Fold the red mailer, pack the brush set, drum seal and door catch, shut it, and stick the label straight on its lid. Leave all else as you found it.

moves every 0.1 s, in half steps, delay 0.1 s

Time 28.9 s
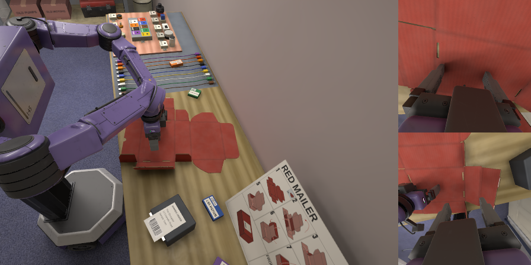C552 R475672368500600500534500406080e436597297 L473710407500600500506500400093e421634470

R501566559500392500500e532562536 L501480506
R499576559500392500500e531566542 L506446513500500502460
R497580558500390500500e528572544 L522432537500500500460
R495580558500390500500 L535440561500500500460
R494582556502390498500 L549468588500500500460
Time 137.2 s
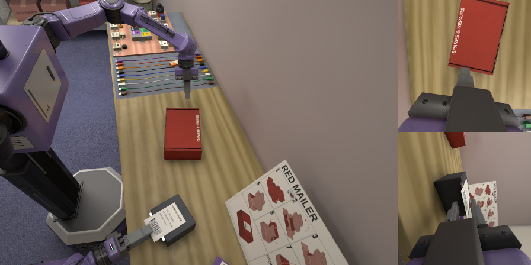C552 R481692294583512554510401507030e381622250 L505675430510590459401507492000e424613488

hold
hold
R500500500500500500470
hold
hold
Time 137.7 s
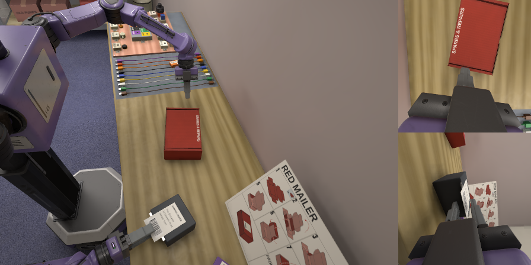C552 R481692295583512554510401507003e381622250 L505675430510590459401507492000e424613488

hold
hold
hold
R500502500500500500500
R500496500
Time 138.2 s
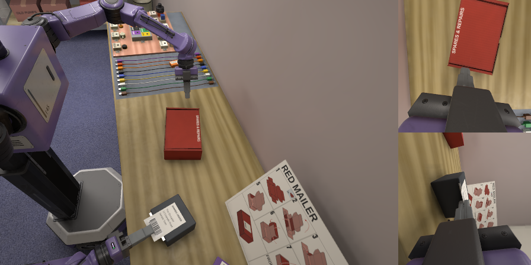C552 R481691295584511554509401506000e381622250 L505675430510590459401507492000e424613488

R498488500503500496500
R498476500503500494500
R496460499506500491500
R491446496506500491500
R480434498505500493500
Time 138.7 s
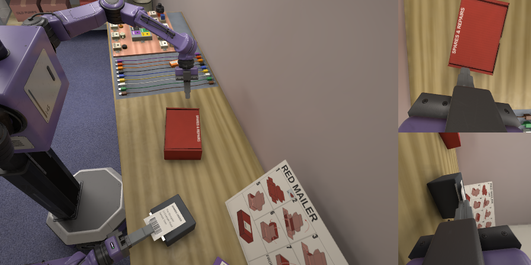C552 R481687294584507554506400504000e378621250 L505675430510590459401507492000e424613488

R472430507503502494500
R480448543500508498500
R495470582500512500500
R510488614500516500500
R518496625500516500500e540548495
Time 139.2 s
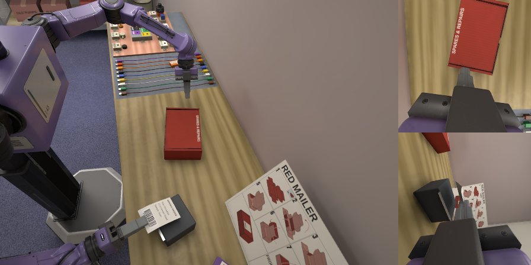C552 R478676302587504550503400502000e370621251 L505675430510590459401507492000e424613488

R523500628502516500500e577542492
R529500627500518502500
R538502627500518502500
R543504628497518504500
R537506631497518504500
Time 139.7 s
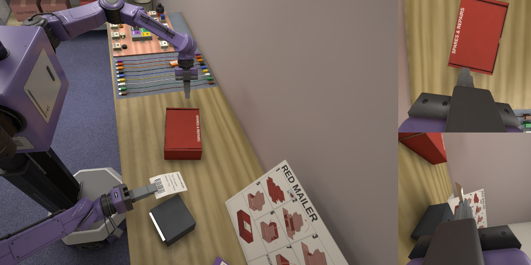C552 R484675328592502539502400500000e395628251 L505675430510591459401507492000e424613488

R522506634497518504500
R504504621499516504500e722462620
R493502594500514502500e701428647
R489500569498512500500e673402664
R491500557496512499500e636408676
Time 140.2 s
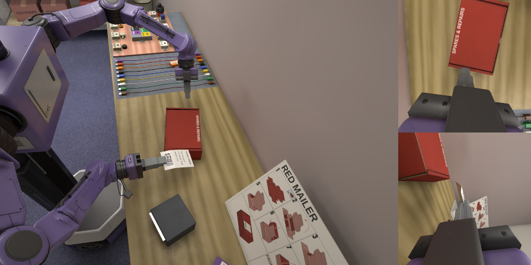C552 R487676351596504529505400500000e437619273 L505675430510591459401507492000e424613488

R499498573498514500500e612422700
R507498597498516500500e587444713
R513498618500518500500e560464713
R512498630500518500500e535480698 L500500502
R512498632502518502500e512492679
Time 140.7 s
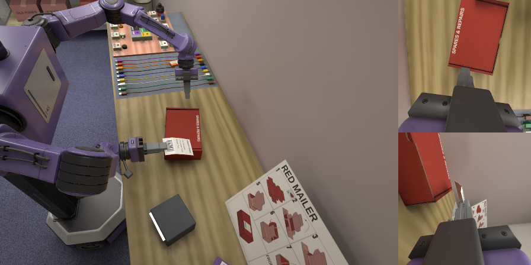C552 R488676369598504519504400501000e455608314 L505675430510591459401507492000e424613488

R510498632502518502500e497500660
R511500630502518502500e486508644
R511502626500518502500e481514625
R511514594499512508500e481514592
R508528554500506512500e489512551
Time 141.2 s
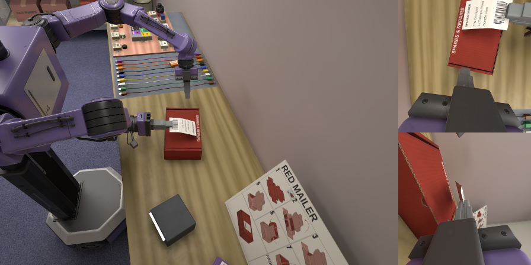C552 R491676395600505506505400500000e453609343 L505675430510591459401507492000e424613488

R505530519500502512500e497510518
Re499506506
hold
hold
hold
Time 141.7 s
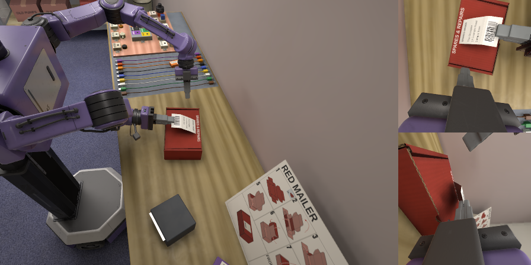C552 R492680399599510504510401501000e452610345 L505675430510591459401507492000e424613488

hold
hold
hold
R498498498
hold
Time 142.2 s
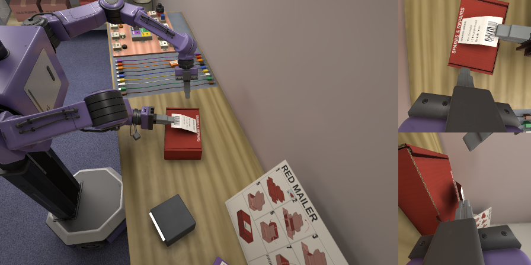C552 R492680399599510504510401501000e452610345 L505675430510590459401507492000e424613488

hold
hold
R500510500 L508508467515498497500
R500522500e497512514 L516516434530498493500
R498530500e494512523 L521520406543498490500
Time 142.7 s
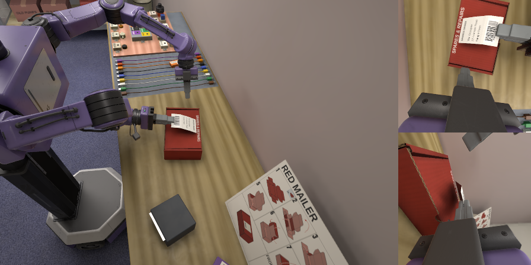C552 R492681399599510504510401501000e452611346 L505676428511592462401508492000e427612484

R496532497e491510529 L523522396547498490500
R494532497e494514521 L524520395549498489500
R492528501 L522524400547498490500
R494520501 L518540412536498490500
L513560429525498495500
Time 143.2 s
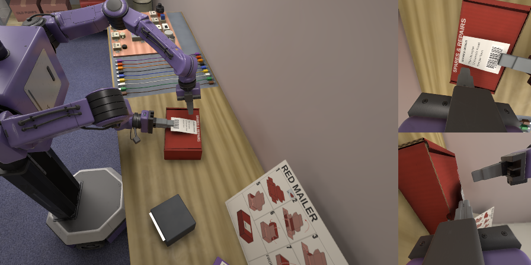C552 R491687399599510504510401501000e451614350 L510681408517598493402517495000e436607458

L506566454
L502558478507500497500e510536467
L499536494
L500518500
hold
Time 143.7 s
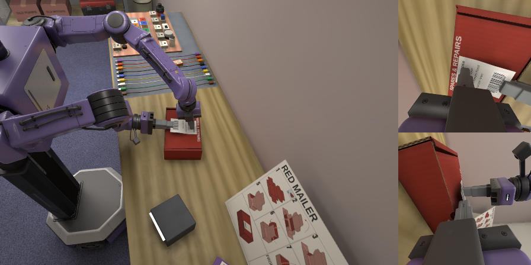C552 R491688399599510504510401501000e451614350 L511691400519598501402519496000e438612450

hold
hold
R500496500
R500492500500500500513
hold
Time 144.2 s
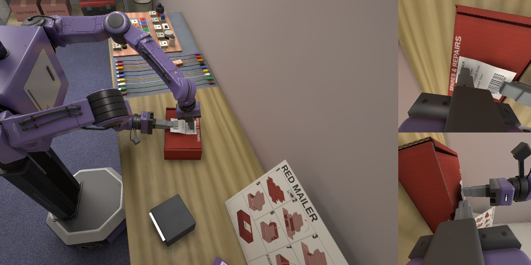C552 R491688399599510504510401501000e451614350 L511691400520598501402520496000e438613450

R500494500
hold
R496498499
R474498499
R443496498 L500504500500500502500
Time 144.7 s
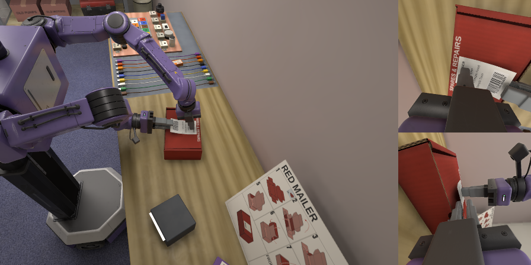C552 R490687399599510504510401501013e451613350 L511691400520598501402520496000e438613450

R411492498 L498488500499500506500
R394486493e467476555 L490472500498500510500
R409478473499500504500 L460462499499500518500
R438470448501500508500 L427464499500500524530
R464466430500500510500 L415486497499500526500
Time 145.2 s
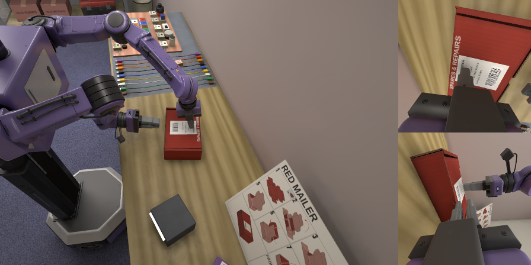C552 R473684397599512505512401501013e446606357 L508687400513599501401513496000e438610451

R477466427500502510540e501440462 L425508496500500520500
R488476445501502508540e496454475 L452526497499500514500
R493486470499502504540e496472487 L476534500
R498494489500500502540e497488495 L489534502
R500498498500500500500e498498500 L498530502
